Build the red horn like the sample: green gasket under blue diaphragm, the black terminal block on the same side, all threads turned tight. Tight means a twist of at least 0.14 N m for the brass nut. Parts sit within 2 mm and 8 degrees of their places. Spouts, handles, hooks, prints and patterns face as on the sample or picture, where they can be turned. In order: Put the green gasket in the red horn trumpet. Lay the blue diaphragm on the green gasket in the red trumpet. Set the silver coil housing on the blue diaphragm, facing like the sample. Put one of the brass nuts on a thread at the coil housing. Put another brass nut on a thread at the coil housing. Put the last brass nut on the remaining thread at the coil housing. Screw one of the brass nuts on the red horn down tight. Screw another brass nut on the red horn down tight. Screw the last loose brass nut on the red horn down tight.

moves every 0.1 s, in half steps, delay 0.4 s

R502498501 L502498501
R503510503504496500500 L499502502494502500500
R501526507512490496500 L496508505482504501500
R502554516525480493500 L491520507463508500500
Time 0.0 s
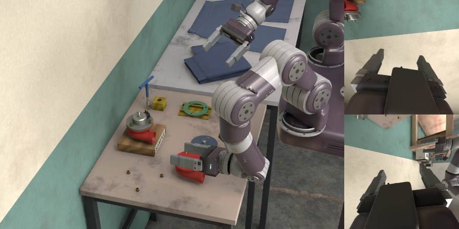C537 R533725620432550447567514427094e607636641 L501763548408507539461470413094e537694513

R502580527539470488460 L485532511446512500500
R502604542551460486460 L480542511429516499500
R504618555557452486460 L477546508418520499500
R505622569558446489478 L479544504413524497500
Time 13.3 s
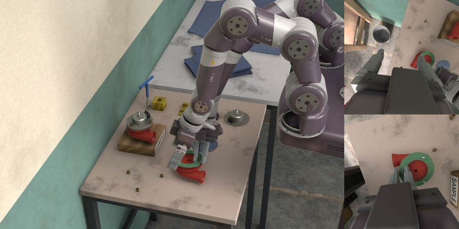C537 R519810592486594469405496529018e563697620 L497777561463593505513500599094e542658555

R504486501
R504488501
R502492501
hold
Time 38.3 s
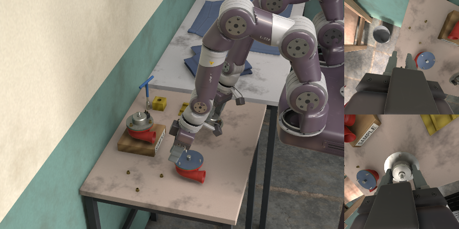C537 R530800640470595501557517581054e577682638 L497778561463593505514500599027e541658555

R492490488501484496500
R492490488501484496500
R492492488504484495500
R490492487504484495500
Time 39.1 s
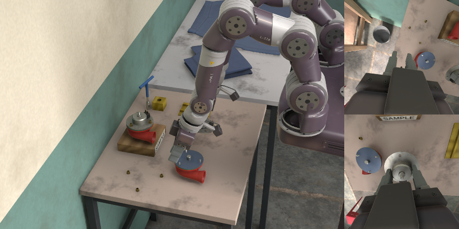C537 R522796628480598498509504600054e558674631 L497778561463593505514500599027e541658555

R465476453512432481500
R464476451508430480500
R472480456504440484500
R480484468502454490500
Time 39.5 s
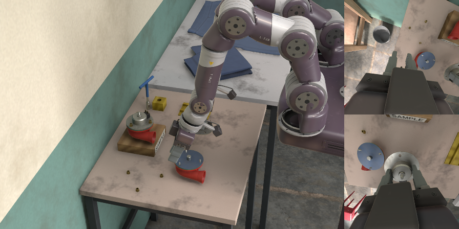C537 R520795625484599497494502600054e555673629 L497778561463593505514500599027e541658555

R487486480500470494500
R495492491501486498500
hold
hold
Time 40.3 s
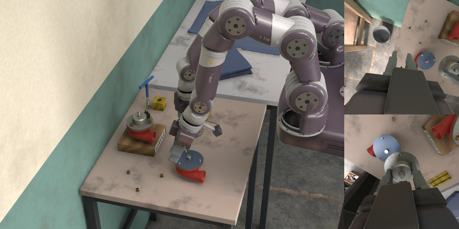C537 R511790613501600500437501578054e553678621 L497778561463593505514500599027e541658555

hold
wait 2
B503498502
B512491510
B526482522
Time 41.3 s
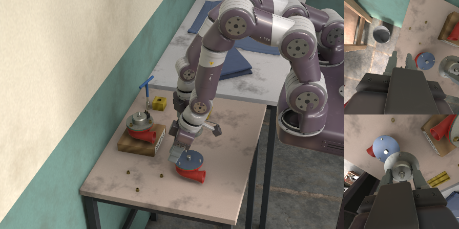C537 R509789613501600501436500577054e552678623 L496777561463593505512499599027e540658556

hold
hold
hold
hold
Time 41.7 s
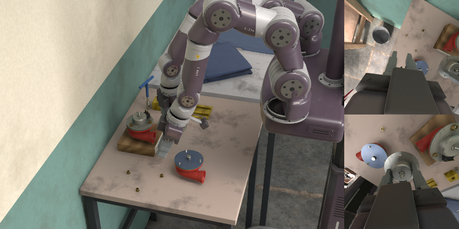C537 R495791621502600500430501571054e538678632 L486778567463593501503500600027e533658564

hold
hold
hold
hold
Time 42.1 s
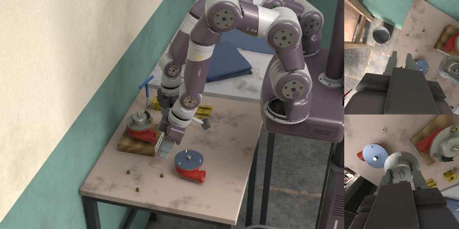C537 R497789619501600501429500571054e537677632 L488777565462593502503499600027e532658565

L507496499
hold
hold
R501508503 L501498503
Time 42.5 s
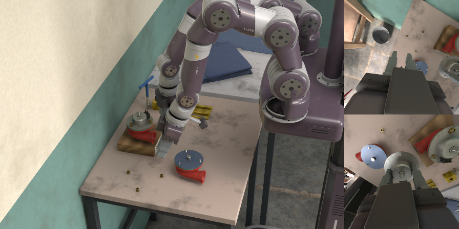C537 R495790620501600500430501571054e537678633 L487778566463593501503500600027e532658565

R502522501 L504498501
R503530499
R503530499
R504520501 L504498500
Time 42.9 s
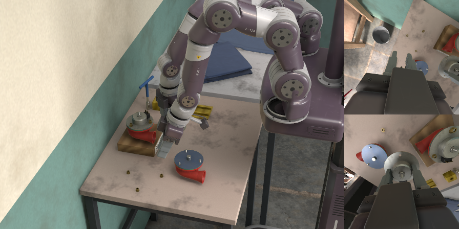C537 R496790620501600500430500571054e537678633 L487778566463593501503500600027e532658565

hold
hold
R502496501
hold
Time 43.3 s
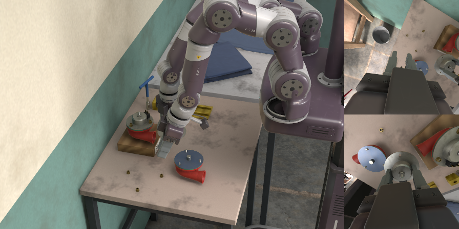C537 R496797619501600501430501571054e535682632 L487778566463593501503500600027e532658565

hold
hold
hold
R504496501
L503496503
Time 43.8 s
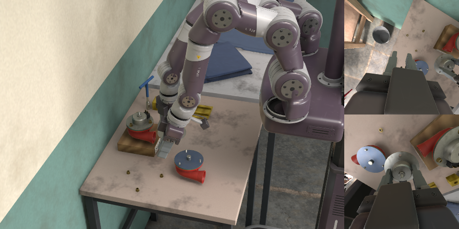C537 R495797619501600500430500571054e535683632 L488778566463593501503500600027e532658565

L504496506
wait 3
R511498489
R519502475
R531506456
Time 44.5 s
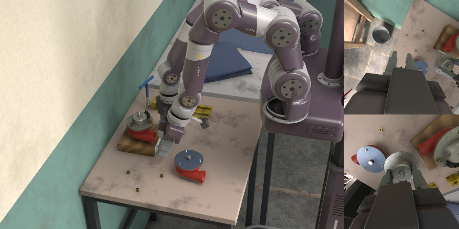C537 R496797619501600500430500571054e535683632 L488777567463593501503500600027e532658565

R539508440497498501500
R547510433
R549512433
R541516441
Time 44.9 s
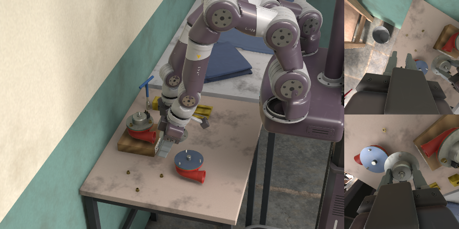C537 R498798616501600501430500571054e535683630 L488777567463593501503500600027e532658565

R532520453498500499500
R519522475
R509520493
R502510501
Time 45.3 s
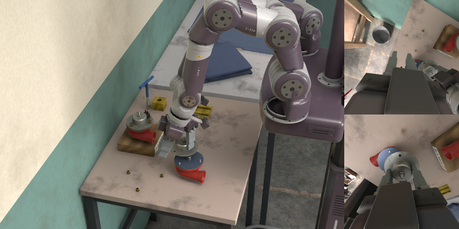C537 R507801602501600500429500570054e539684621 L488777566463593501503500600027e532658565

hold
hold
hold
R504498501
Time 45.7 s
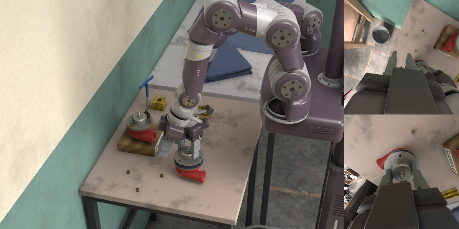C537 R510806597501600499429501570054e540688616 L488777566463593501503500600027e532658566

R504502501500502500500
R502504501
hold
R503498499
R504498500
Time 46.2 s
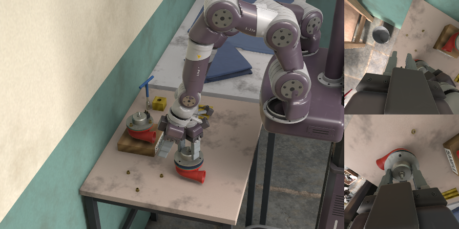C537 R510806597501600499429501570054e540688616 L488777566463593501503500600027e532658565

R506500502
R505500504
R502500505
R500500504
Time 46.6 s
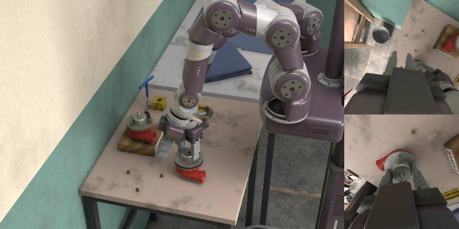C537 R510807597501600499430501571054e540689616 L488777566463593501503500600027e532658565

R499500502
R501500498
R501500496
R503502499
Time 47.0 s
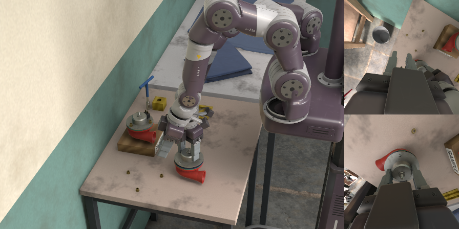C537 R510808597501600499430501571054e540690616 L488777566463593501503500600027e532658565

R504502501
R503500503500500500500
hold
hold
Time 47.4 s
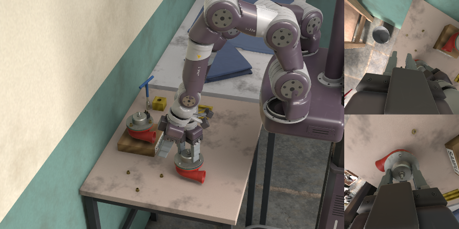C537 R510808597501600499430501571054e540691615 L488777567463593501503500600027e532658565

hold
R502500501
R502504501500500500512
hold
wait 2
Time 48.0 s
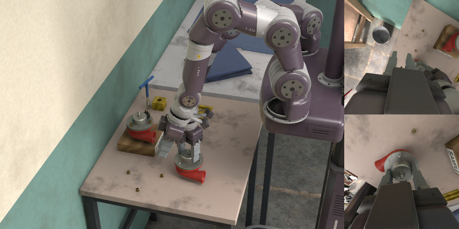C537 R510809597501600500430501571054e540691615 L488777566463593501503500600027e532658566

R504498501
hold
hold
hold
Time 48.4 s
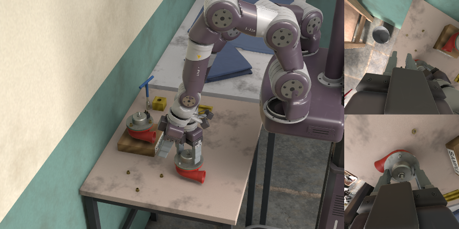C537 R510810597501600500430501571066e540692615 L488778566463593501503500600027e532658565

R502480501 L494508509
R503458503 L484520519501500498500
R504432517497506503500 L466538536502500494500
R507422535495512507500 L454552550504500491500
R509440558494520510500 L453554552502502490500
R513466574493528512500 L457550547502502490500
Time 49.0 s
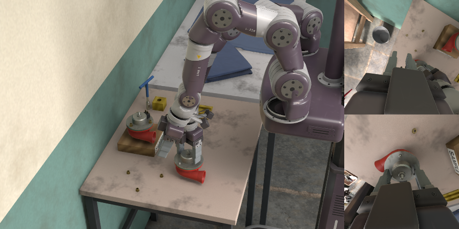C537 R510808597501600500430501571066e540691615 L487778567463593501503500600027e532659566

R515482581493530512500e503476529 L460544544502502490500e441544528
R512486567496524511500 L468534537500500489500
R509490547497516507500 L478524528501500492500
R508494533498514506500 L485516522500500494500
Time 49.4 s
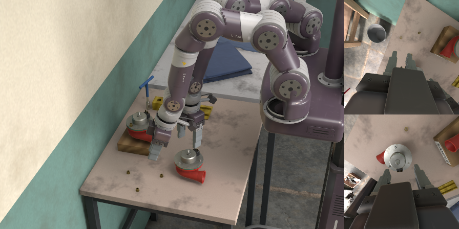C537 R511795603496600496435500576066e543676621 L479788575469595503503498600027e522669571

R507492531498512506500 L489514517498500495500
R506494533498512506500e511496526 L490514515498500495500e474516516
R505494535497510507500e522500531 L488516514498500495500e468516515
R508494533497510507500e528502531 L490518515499500493500e478520511
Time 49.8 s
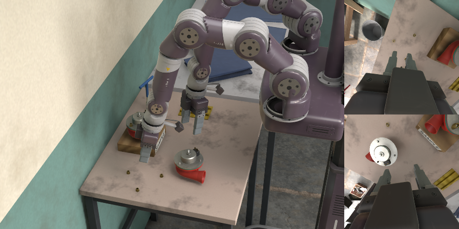C537 R513792617488599494449499586066e543670629 L472797582476597504504496600027e513676576

R508492533498512506500 L487516516500500496500e489524511
R511492541498514506500 L485518520499500493500e489532511
R514486568496524511500 L475530529497502486500
R518484594496532516500 L465544538497502480500
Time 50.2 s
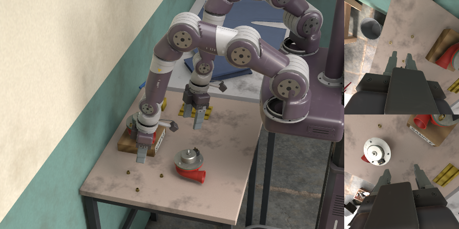C537 R513791623483598493457499590066e546669634 L469800586481598503503497600027e508680579

R524484616496540516500 L467540539497500481500
R526480629497546514500 L475530529497500486500
R529478637499548513500 L487516516497500492500
R531478638501548509500 L495506507499500497500
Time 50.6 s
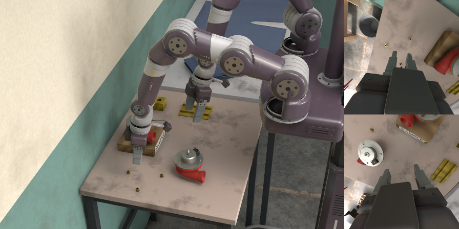C537 R514789632476597493468499595066e555669643 L465806590488599502504499600027e505687582

R531478638503550503500
R532480640502550501500
R530482633501548498500
R531482627501546498500
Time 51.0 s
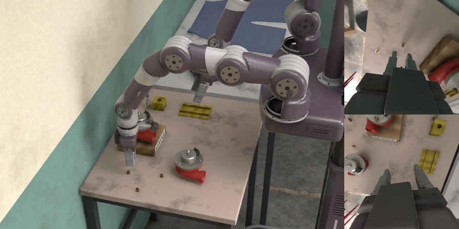C537 R518785658464593499499500600066e574670656 L459813596500600499504501600027e503702585

R529484604501538498500
R523490576503528499500
R514494545503516499500
hold
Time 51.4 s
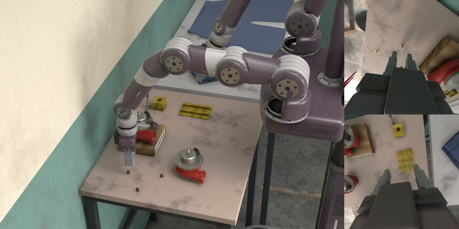C537 R523780686464593511532501595066e579667666 L459813596500600499504501600027e503702585

R506500502
R505500498500502500500
hold
hold
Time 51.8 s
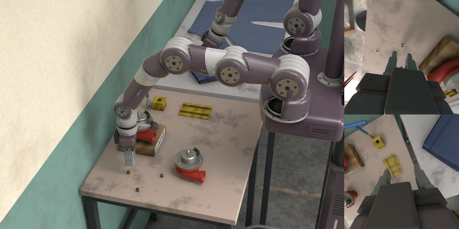C537 R527777703467593519551501586066e577664673 L459813596500600499504501600027e503702585

hold
hold
L501498498
R501500498 L501498496
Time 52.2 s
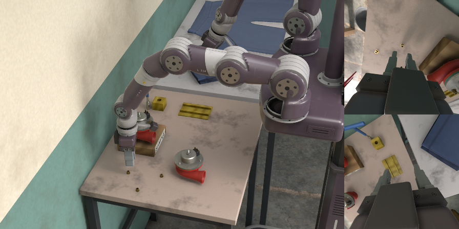C537 R528777703468593519552501585066e576663673 L459813596500600499504501600027e503702585

L501498496
hold
R503498499
hold
L503500499500498500500
R503498499 L500504500500492500500
